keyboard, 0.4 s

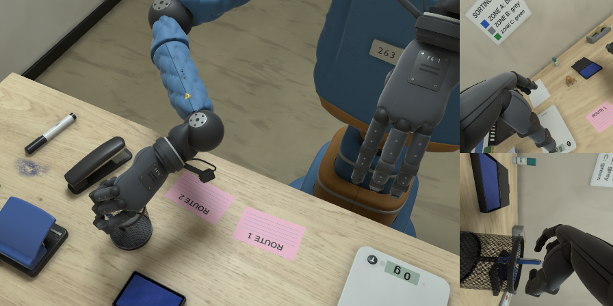R -225 686 405, -86 50 4, -19 -25 -95, 21, tips 17 19 109, 26 71 110, 6 44 73, -13 40 64. L 193 456 358, 0 100 0, 45 0 89, 96, tips 17 13 122, 29 -106 123, 6 -107 125, -18 -107 121. Camera 1711, 0 80 60, 100 0 0

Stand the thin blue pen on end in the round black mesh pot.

R> d37 r46 w12 z12 thumb -1 -1 1 index 0 3 2 middle 0 0 1 ring 0 0 1
